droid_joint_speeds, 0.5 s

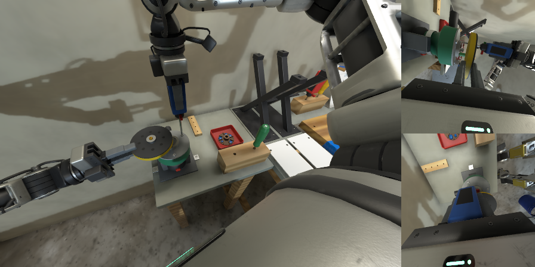R joints 121 37 -107 104 -66 87 -16, 416 -142 286, 1 0 -100, -98 19 -1, 42. L joints 78 46 -113 99 21 44 -46, 403 19 178, -3 -100 0, 0 0 100, 13. Torso joints 467. Base. Head -30 48. Camera 108 -39 498, 58 -33 -74, -50 -87 0

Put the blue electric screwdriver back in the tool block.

[0.16, 0.13, 0.09, 0.06, 0.12, 0.19, 0.01, 0.71, -0.02, -0.14, 0.03, 0.02, 0.10, -0.14, -0.08, 1.00, -0.001, 0.000, 0.000, 0.000, 0.00, 0.00]
